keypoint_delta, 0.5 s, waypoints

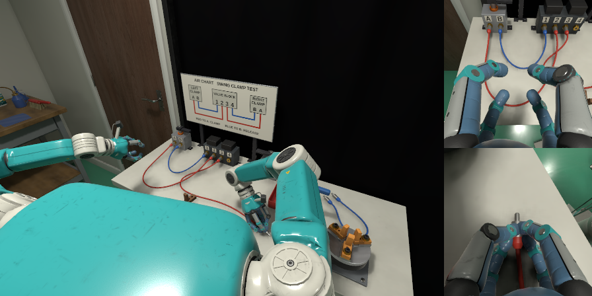R 127 699 521, 42 69 -59, -86 51 -2, 6, tips 0 -5 122, 6 0 123, 0 15 121, -16 0 121. L -360 502 765, 44 55 71, 79 -61 -3, 37, tips 0 25 123, 25 0 123, 0 -25 123, -25 0 123. Base. Camera 719, -2 55 83, 100 4 0

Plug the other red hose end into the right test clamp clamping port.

R501449502494506502504500502t500525479i465500463m500466472r534500473 L500500500500500500500500500t500500500i500500500m500499500r500500500 B500500500
